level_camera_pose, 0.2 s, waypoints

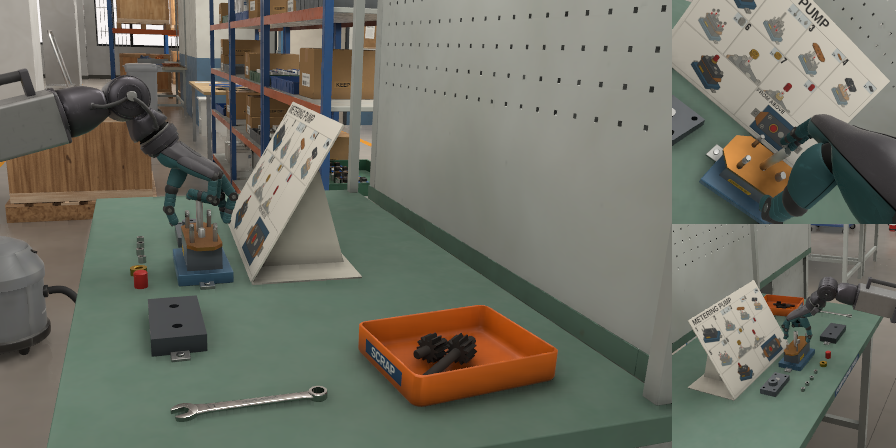R -224 290 1100, 1 100 0, 95 -1 30, 73, tips 15 3 122, 24 91 123, 6 91 123, -8 30 74, -18 32 67. Base. Camera 388, 1 26 97, 100 -3 0
R444572525501600500595499530073t500500500i500500500m500500500r500500500l500500500 B500500500

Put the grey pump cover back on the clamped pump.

R443562527501600500595499530072t500500499r499501503l500501501
